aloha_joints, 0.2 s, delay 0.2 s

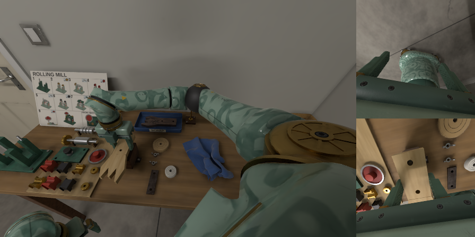R joints 79 30 -76 92 -145 117 -110, 508 -142 937, -1 -1 -100, -77 -64 1, 53. L joints 13 -5 -16 105 56 -147 75, 391 128 779, 0 0 -100, 0 -100 0, 110. Torso joints 331. Base. Head -46 42. Camera 127 -60 1374, 52 -53 -67, -72 -70 0
[0.225, -0.096, -0.285, 1.840, 0.974, -2.574, 1.310, 1.00, 1.381, 0.524, -1.330, 1.602, -2.526, 2.046, -1.918, 0.48, 0.331, 0.000, 0.000, 0.000, -0.801, 0.731]

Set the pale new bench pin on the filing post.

[0.230, -0.096, -0.284, 1.834, 0.975, -2.572, 1.309, 1.00, 1.367, 0.512, -1.370, 1.574, -2.515, 1.989, -1.894, 0.39, 0.331, 0.000, 0.000, 0.000, -0.800, 0.731]
